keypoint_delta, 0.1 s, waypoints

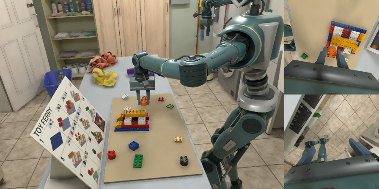R 404 395 1537, 0 100 0, 52 0 85, 110. L -21 531 926, 1 100 0, -100 1 4, 31. Base. Camera 644, -3 47 88, 100 5 0

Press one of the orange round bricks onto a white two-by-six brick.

R500500500 L495512507509500502487500502 B500500500
